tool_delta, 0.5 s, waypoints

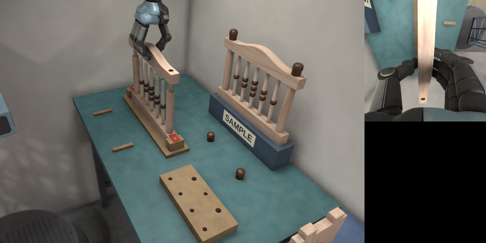R -97 435 1034, -6 100 -4, -87 -7 -48, 25, tips 0 -27 175, 30 22 178, 0 22 178, -30 22 178. Base. Camera 758, 3 59 81, 100 -4 0

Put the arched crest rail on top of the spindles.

R500498532500500500485t500535483i500480492m500481493r500481493 B500500500
